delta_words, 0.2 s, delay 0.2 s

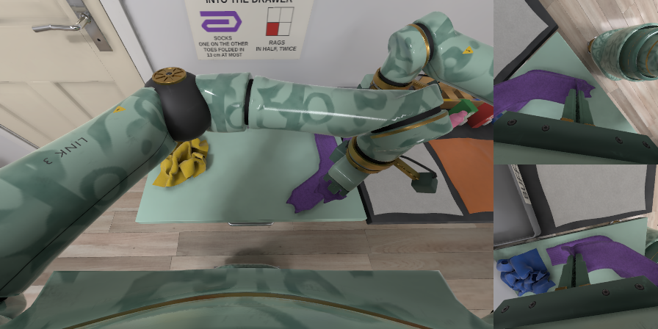R 296 387 337, 1 100 0, 3 0 -100, 3. L 198 386 164, 1 100 -1, -79 0 -62, 3. Base. Head 0 60. Camera 1270, 0 87 50, 100 0 0

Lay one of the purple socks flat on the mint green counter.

R right 2 down 5 away 2 tipnear 1 tipright 4 close 1 L right 5 down 5 away 2 tipnear 2 tipright 3 close 2 B500500500 E500500
